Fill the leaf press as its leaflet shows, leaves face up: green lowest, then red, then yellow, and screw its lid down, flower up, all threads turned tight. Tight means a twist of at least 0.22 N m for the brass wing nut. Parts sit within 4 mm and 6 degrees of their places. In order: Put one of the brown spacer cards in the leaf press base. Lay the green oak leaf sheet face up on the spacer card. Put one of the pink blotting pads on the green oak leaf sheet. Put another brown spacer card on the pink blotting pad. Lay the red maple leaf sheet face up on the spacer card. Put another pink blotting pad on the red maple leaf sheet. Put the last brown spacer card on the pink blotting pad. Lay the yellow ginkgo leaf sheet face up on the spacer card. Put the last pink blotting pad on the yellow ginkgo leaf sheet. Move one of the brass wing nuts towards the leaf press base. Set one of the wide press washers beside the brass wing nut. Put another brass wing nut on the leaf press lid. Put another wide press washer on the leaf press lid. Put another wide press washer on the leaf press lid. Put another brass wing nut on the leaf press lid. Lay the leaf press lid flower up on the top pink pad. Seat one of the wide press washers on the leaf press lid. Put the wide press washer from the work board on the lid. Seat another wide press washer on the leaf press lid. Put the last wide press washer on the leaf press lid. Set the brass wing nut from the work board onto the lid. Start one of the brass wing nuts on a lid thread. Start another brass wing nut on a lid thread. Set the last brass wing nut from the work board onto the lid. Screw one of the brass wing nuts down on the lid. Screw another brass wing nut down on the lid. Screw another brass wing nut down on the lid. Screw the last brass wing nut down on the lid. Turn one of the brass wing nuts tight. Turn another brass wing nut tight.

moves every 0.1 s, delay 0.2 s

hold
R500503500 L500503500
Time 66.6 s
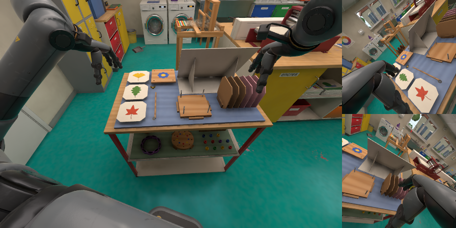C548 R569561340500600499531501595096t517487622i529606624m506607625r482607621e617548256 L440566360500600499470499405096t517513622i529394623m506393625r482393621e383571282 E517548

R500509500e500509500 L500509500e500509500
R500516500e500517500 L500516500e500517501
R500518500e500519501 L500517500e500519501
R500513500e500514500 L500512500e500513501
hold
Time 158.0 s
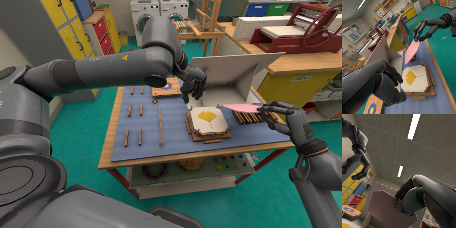C548 R573583323457539582498409542000t517539623i524554625m506553624r487551621e590612193 L514575338500600499420499440023t517473624i525434625m506433625r486433621e408551315 E517548

R449505497e486507500 L471474533500485500500m500501500
R459510500500499500500e483509502 L471474534501485501500
R471517504e478511504 L471475534501485501500
R484516505e482509503 L475477531501486500500
R493508503e491504502 L479481526500489500500
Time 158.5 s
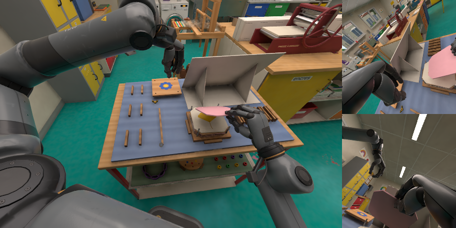C548 R548586322457538582498409541000t517539623i524554625m506553624r487551621e581616192 L498560357500600499441499419020t517472624i525435625m506435624r486434621e402544310 E517548

R499503501e498501501 L486488516500493501500
R500501500 L495495506
hold
hold
R498507506503503493500
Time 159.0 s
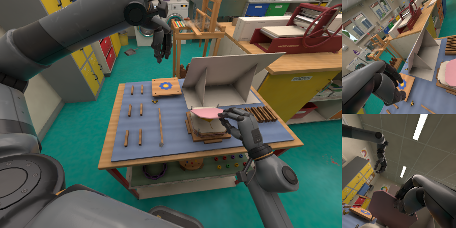C548 R545590323456538581498409542000t517539623i524554625m506553624r487551621e576619193 L490553366499600499453499412020t517471624i525435625m506435624r486435621e402540310 E517548

R497515512506505488500
R496516514504504491500
R497513512501502496500
R499507507
hold
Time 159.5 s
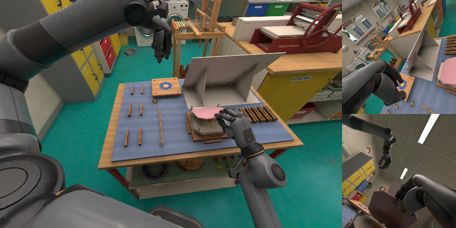C549 R544595328465539585488408537000t517539623i524554625m506553624r487551621e569622196 L490554366499600499453499412020t517471624i525435625m506435624r486435621e402540310 E517548

hold
hold
R500509498t504525489i498481491m500495498r500495498
R499518497500500499500t501509497i500493497m500498499r500498499
R499521496499499499500t500499500i500501500m500501500r500501500
R499520496499499498500i500502500m500502500r500502500
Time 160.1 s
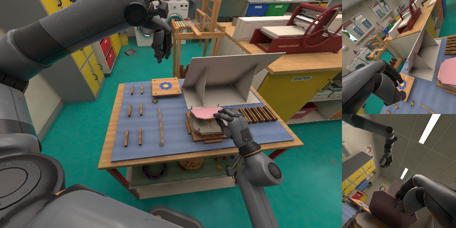C549 R544598329466539586488408537000t517539623i524554625m506553624r487551621e566623196 L490554366499600500453499412020t517471624i525435625m506435624r486435621e402540310 E517548

R499519498t500499499i500502500m500503500r500503500
R499515498t500499499i500502500m500503500r500503500e488501497
R500509497t500496500i501506500m500506500r499507500e492500497
R501505495t500491500i501510499m500509500r499509500e496499495
R502501490t500493501i501508500r499509500e497497490
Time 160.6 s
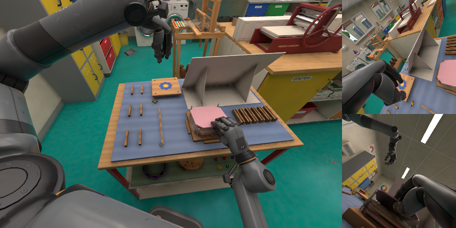C549 R544608327466540585486408537004t516536623i524556625m506556624r487554621e559623193 L490554366499600499453499412020t517471624i525435625m506435624r486435621e402540310 E517548

R502500485i500504500e497495485
R503499481499500499500t500497501e497493481
R505496478
R511487474497500500500t500501500
R517476474494500500500
